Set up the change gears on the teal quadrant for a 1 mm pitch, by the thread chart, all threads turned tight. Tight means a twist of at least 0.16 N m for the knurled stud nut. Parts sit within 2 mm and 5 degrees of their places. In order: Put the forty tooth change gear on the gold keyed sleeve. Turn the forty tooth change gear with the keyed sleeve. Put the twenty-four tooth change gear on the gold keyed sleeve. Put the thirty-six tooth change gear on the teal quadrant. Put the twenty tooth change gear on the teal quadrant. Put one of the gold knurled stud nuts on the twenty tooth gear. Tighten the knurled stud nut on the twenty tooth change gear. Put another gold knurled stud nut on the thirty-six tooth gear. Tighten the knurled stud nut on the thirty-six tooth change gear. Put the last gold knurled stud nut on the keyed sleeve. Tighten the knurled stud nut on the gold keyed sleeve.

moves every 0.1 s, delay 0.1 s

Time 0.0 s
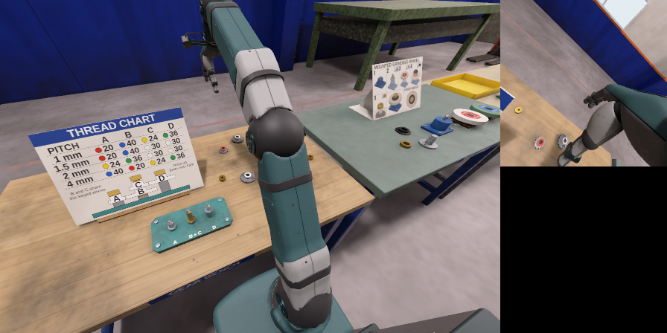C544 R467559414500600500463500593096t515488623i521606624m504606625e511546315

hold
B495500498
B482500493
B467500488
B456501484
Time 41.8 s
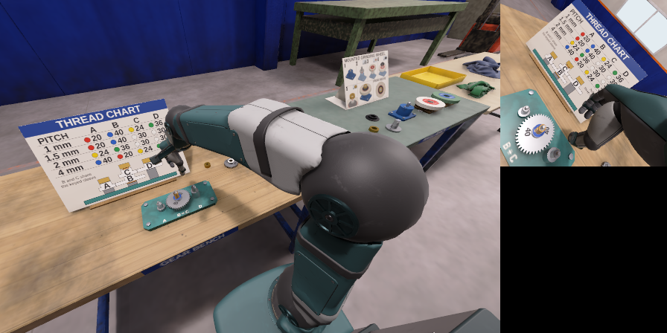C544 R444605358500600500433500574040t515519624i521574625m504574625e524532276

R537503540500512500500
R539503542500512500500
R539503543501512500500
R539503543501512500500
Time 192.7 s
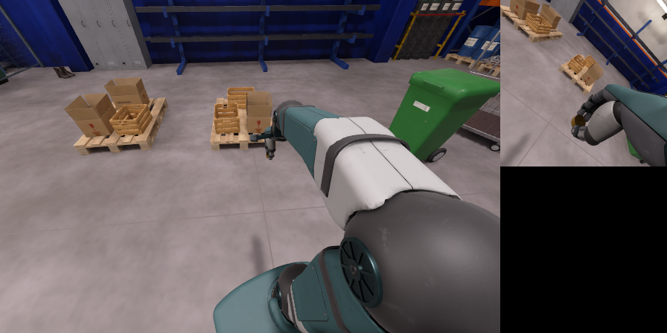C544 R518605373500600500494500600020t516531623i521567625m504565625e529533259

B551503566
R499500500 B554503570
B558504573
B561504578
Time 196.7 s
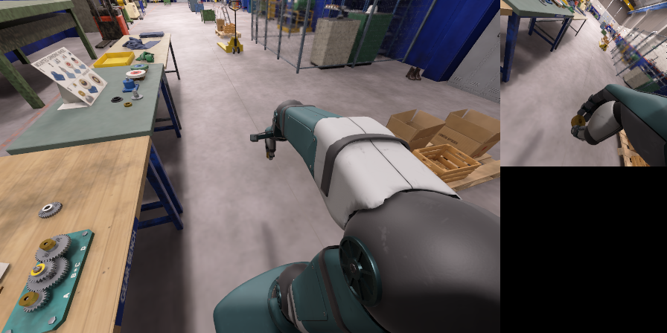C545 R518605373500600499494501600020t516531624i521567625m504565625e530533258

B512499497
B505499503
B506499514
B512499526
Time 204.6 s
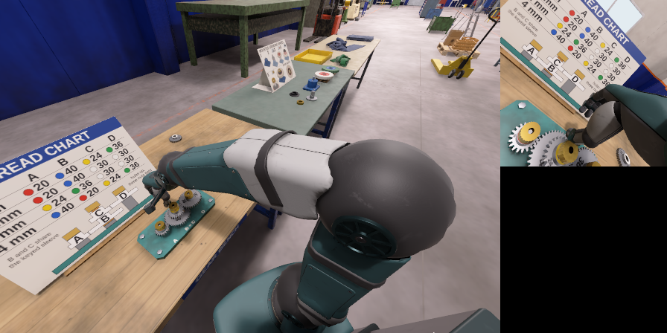C544 R432618336492600505419490558037t517525623i521577625m504577625e527532272

R514501500t493497500
R514501495t495494501
R511501491t499491501
R507501487500499500500t502488502
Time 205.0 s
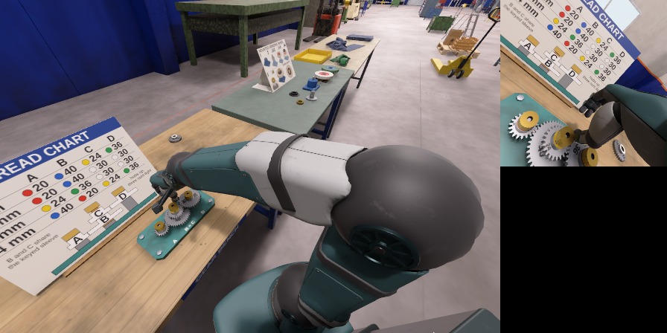C544 R437618334492599506420490559035t508526623i521577625m504577625e531532269

R499501486500497500500t505487502
R493501487500496500500t508490501
R489502491500497500500t511495501
R487501497499498500500t512501501
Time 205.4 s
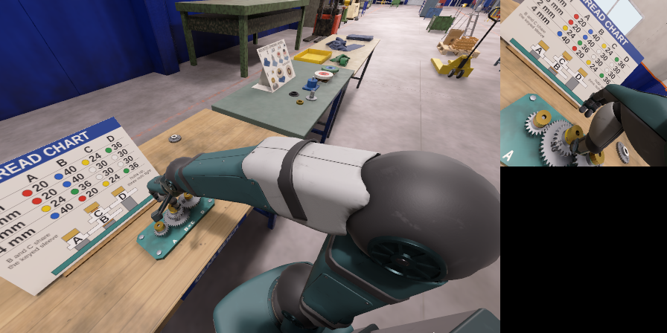C544 R435619330492599506417490555055t510507624i521577625m504577625e532532269

R486500504t509507500
R488501510500501500500t505510500
R494500513500502501500t501513500
R500500514500503501500t497513500
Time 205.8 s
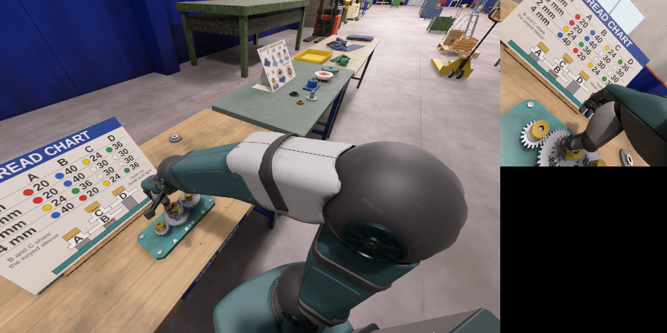C544 R431619333492600505418490556050t525512625i521577625m504577625e528532272

R506500512500503500500t495509500
R511500509500503500500t490506499
R514500502t491500500
R515501495t489495500
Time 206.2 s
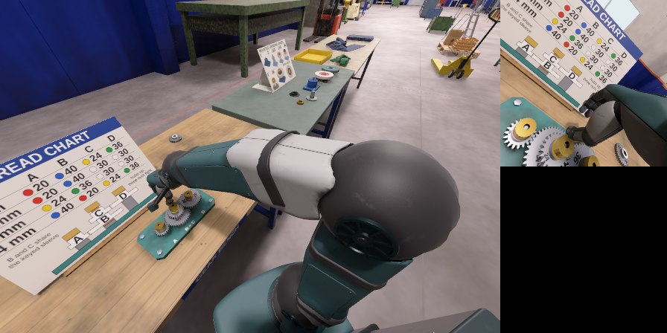C544 R434618336492599506421490560033t520529623i521577625m504577625e529532271

R512502490t491490501
R508502486500498499500t494485502
R501502485500497499500t500480503
R495502485500496500500t504480503
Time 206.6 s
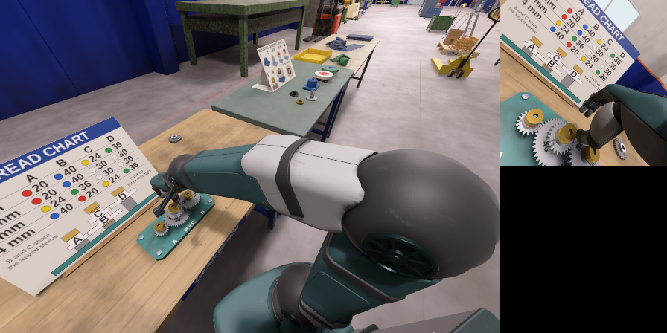C544 R437618332492599506419490558040t504522623i521577625m504577625e532532269

R489503490500497500500t508486502
R486501496500498500500t512495501
R486501503t513502501
R488501509t511509501
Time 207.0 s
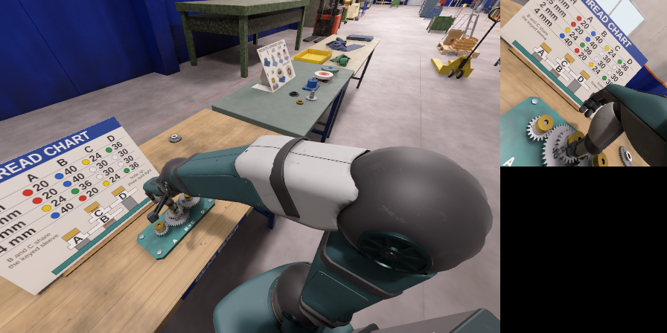C544 R432619330492600505417490555060t515501624i521577625m504577625e529532271

R494500513500502501500t506513500
R500500515500503501500t499516500
R506500513500503500500t497515500
R511500509500503500500t493513500
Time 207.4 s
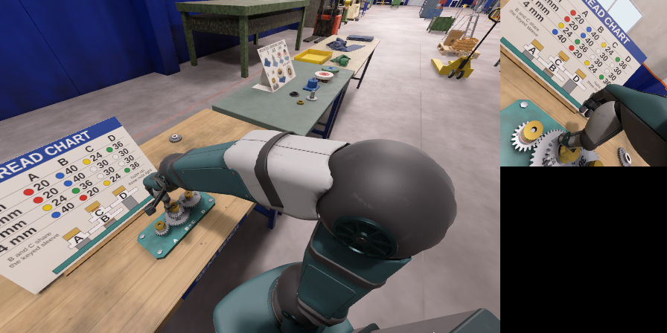C544 R432619335492600505419490558048t533514624i521577625m504577625e527532273

R514500503t487509500
R514501495t486500500
R511502489t487492501
R507502486500498499500t486486502
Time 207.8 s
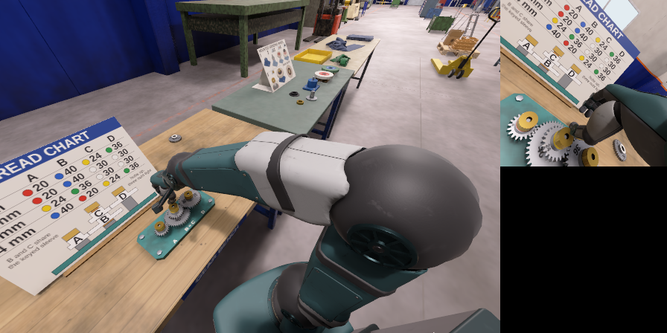C544 R437619335491599506420490560025t519536620i521577625m504577625e531532269

R502501484500497499500t488478503
R497501484500496499500t493473504
R491502487500496499500t502471504
R489503492t509470504
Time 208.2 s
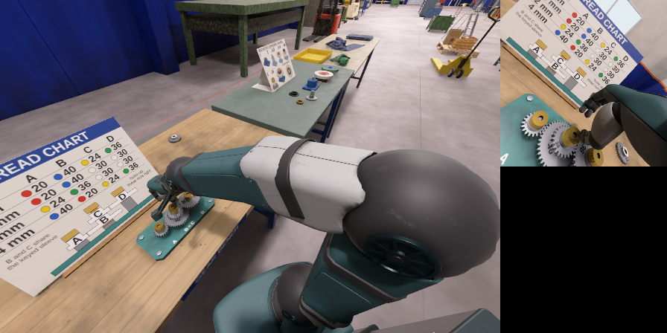C545 R435619330491599506418489556030t497531619i521577625m504577625e532532268

R490503498t515471504
R491503503499501500500t524474505
R492504504t530478505
R493505505t534484504
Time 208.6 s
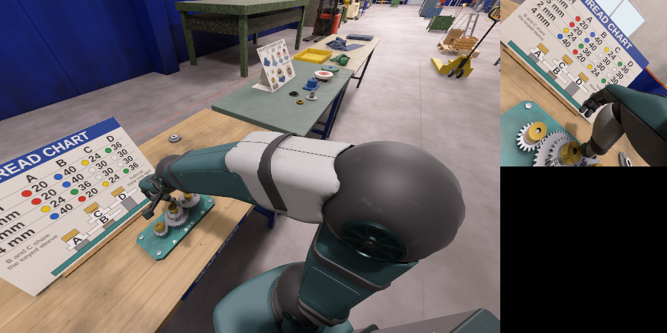C545 R429618332492599506416490553050t490511620i521577625m504577625e526532272

R496505510499504501500t538489504
R500505515499506501500t541494503
R503506512t538499503
R504504507t522499499
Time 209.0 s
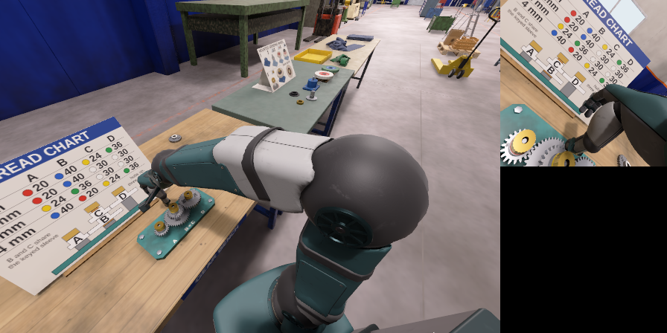C544 R428619336493600505418491556057t528505624i521577625m504577625e524532275

Rt495508500
Rt488510500
Rt487508500
Rt490505500
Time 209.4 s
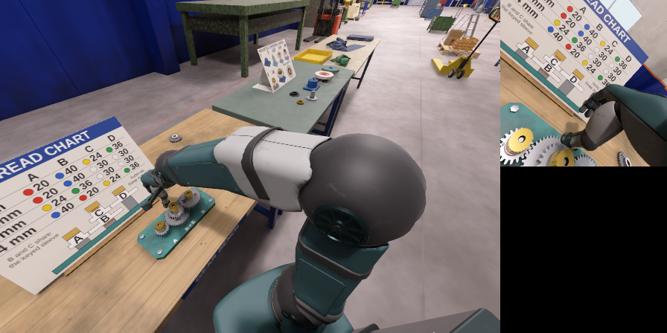C544 R428619337492599506419490557048t521514624i521577625m504577625e524532275

hold
hold
R512500504500502500500
R523499506500504500500
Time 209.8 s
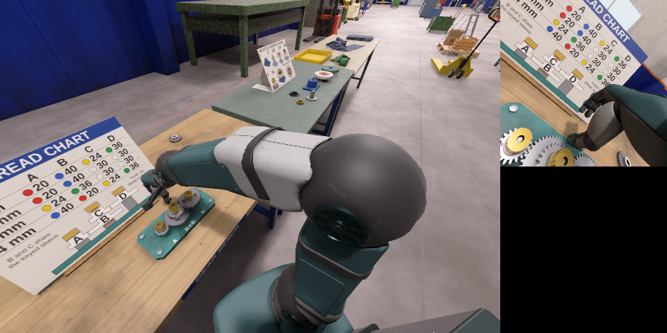C544 R429619337492599506419490558045t515516624i521577625m504577625e524532275

R522499498
R514500490
R509501487500499499500
R507501487500498499500t503496501
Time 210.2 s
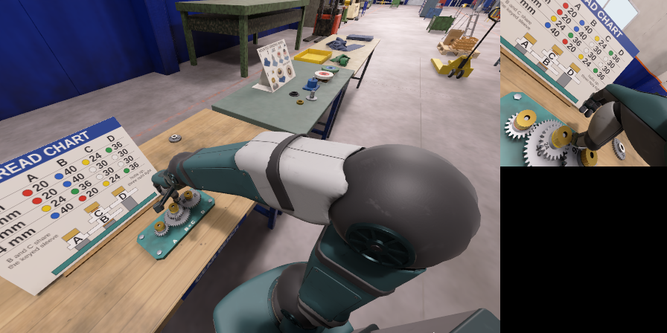C544 R437619335492599506420490560042t511520624i521577625m504577625e531532269

R501501487500498500500t505496501
R495500487500497500500t506496501
R490500489500497500500t508499500
R486501493499497500500t511503500
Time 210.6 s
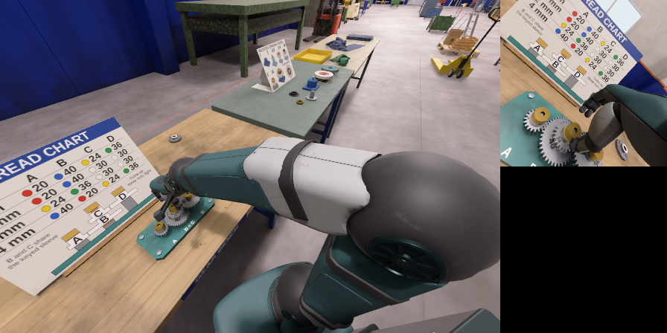C544 R436619330492599506418490556052t511509624i521577625m504577625e532532269

R485500501t510507500
R486500507t506510500
R485500507t501512500
R487500502500499501500t497512500
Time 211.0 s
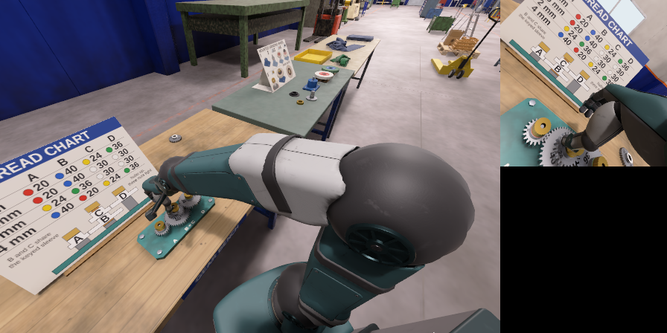C544 R431619331492600505417490555049t523512625i521577625m504577625e529532271

R505500488500498500500t495504500
R523500477501498500500t495499500
R520499482t496497500
hold
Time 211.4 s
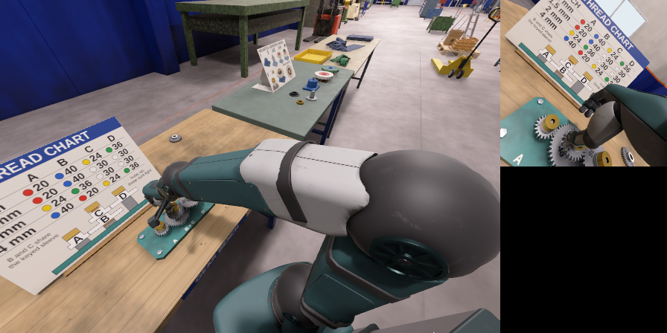C544 R435619325491599506416489553043t516518625i521577625m504577625e534532268

hold
hold
R500499499500500500500
hold
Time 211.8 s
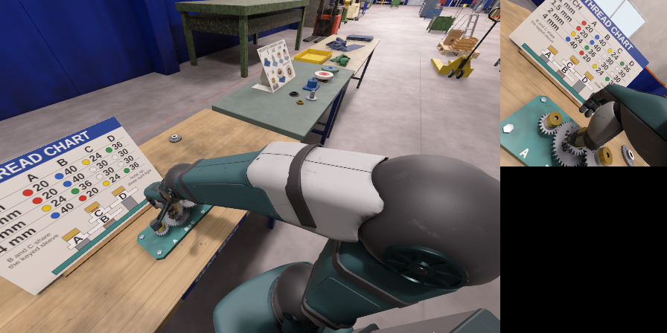C544 R436619325491599505416490553044t516517625i521577625m504577625e534532268

R500500500
hold
R500500500500499499500t499505500i500495500m500496500
R501500501502496497500
R502500502505493496500t500504500i500496500m500496500
R504500502507490494500t500503499m500499500
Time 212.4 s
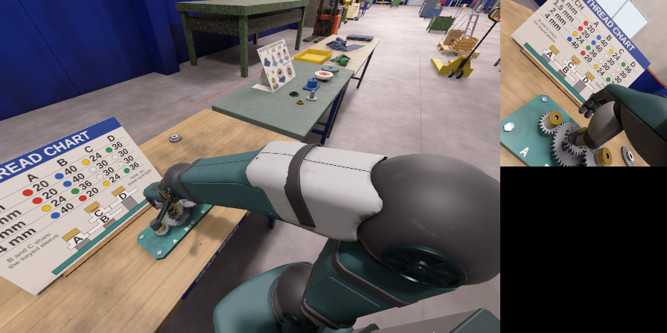C544 R436619325494600508413491549036t515521624i521572625m504574625e534532268

R504501502509488493500t501508498i500495499m500498500
R504501502510487493500t500501500i500499500m500500501
R505501502510487494500t499505500i500497500m500498500
R505501502510487494500t496497501i500502501m500499500
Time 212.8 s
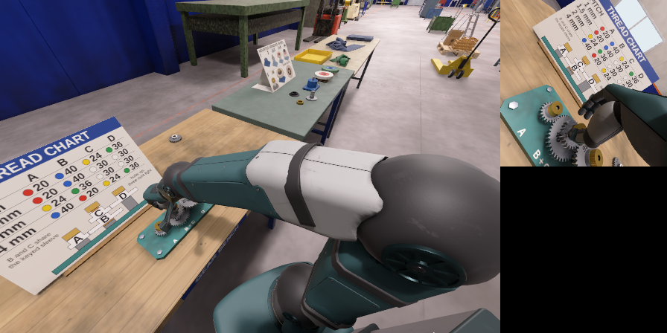C544 R438619326500598519406494534031t518525624i521569625m504572625e534532268

R505501502510487494500
R504501503510488495500t495497500
R503501502509490497500t498498500
R503501501507493498500t500499500
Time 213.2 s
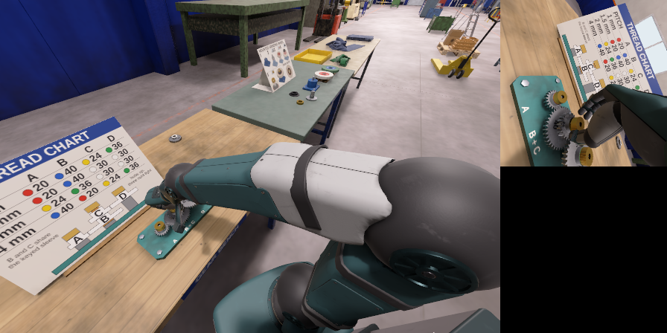C544 R440620328503593535401499513034t514522625i521571626m504571625e536533267

R502501500504495498500t501500500
R501500500t501501500
hold
hold
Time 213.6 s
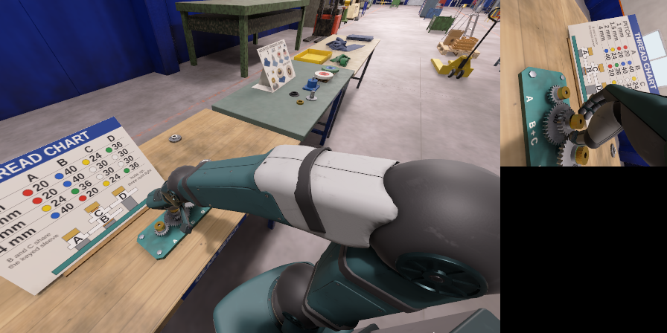C544 R441620328503591540400500506034t515522625i521571626m504571625e536533266

Rt500506500i500494500m500495500
hold
Rt500506500i500493500m500495500
Rt500505500i500499500m500495500
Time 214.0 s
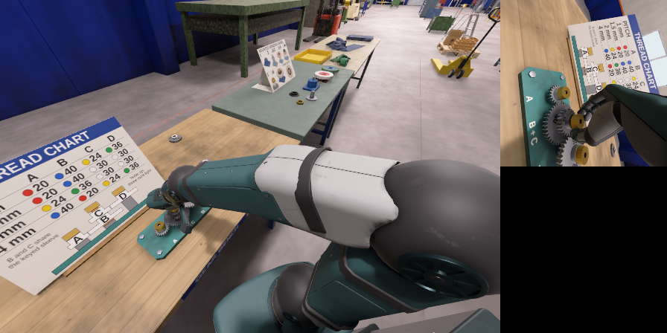C544 R441620328503591540400500506024t515527625i521567626m504566625e536533266

Rt501500500i500499499m500495500
Rm500495500
Rt500500499m500495500
Rt500509498i500494499m500499499
Rt502522493i500486496m500496497
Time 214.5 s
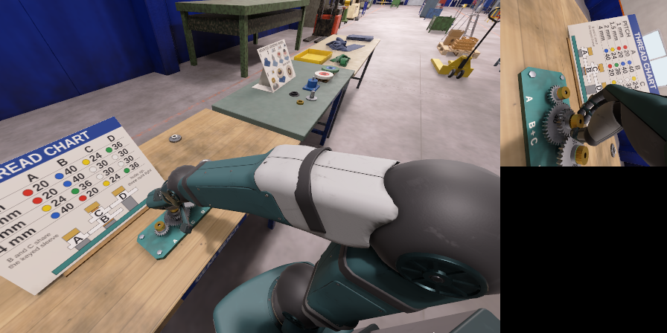C544 R441620328503591540400500507020t515529624i521566626m504562625e536533266

Rt503526491i499483494m500494496
R500500500498503501500i499483494m501493497
R500499501493508501500t504526491i499482494m501493497
R500499501490511501500t505528489i499481493m501492497
R500499501489513502500t506531487i499479492m500491496
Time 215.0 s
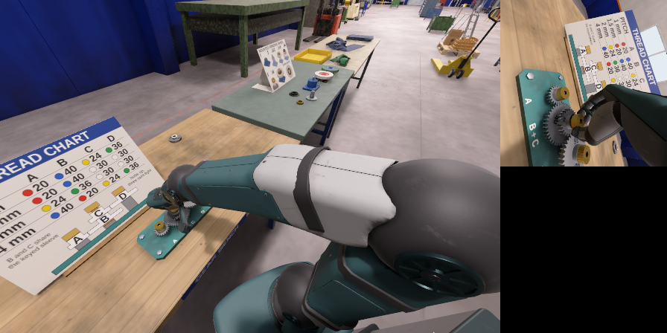C544 R441620328505594534401500514018t513530624i521565625m504561624e535532267

R500499501489514502500t507533486i499478492
R500499501490514503500
R500499501490515504500t510533486
R500499501490516504500t512533486
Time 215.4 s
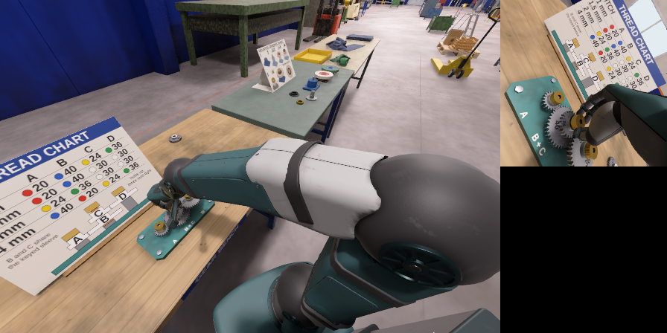C544 R441620328506598517406499534016t509531624i523564625m504560624e533532268

R500499501490516504500
R500499501490516505500
R500499501490516506500t515533485
R500499501491516507500
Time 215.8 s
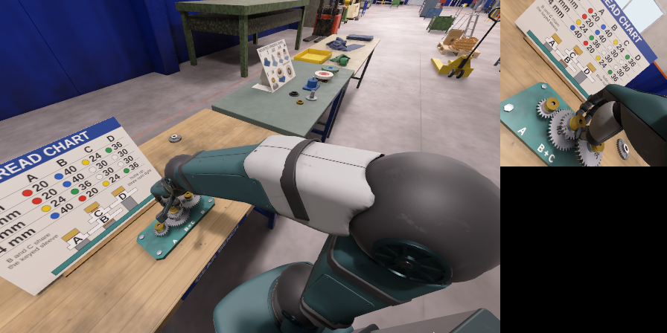C544 R441620328502600503415500553015t508531623i523563625m504560624e533532268

R500499500491516507500
R500499500491516508500t517533485i497479491m501491496
R500499500492516508500t519532486m501490496
R499499500493515509500
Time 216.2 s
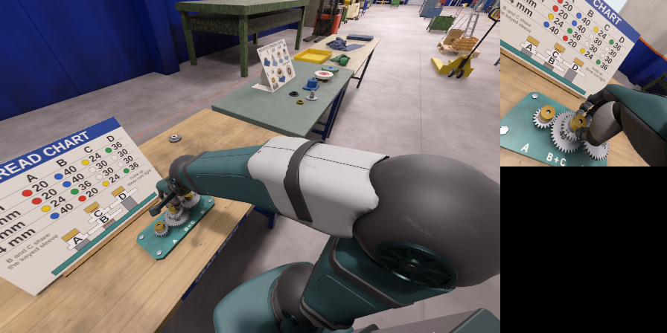C544 R441620328491599491430500572014t506533623i523563625m503561624e533532267

R499499500493515509500t521532485
R499499500494514510500
R499500500494514510500
R499499499494513511500t523532485i497478490
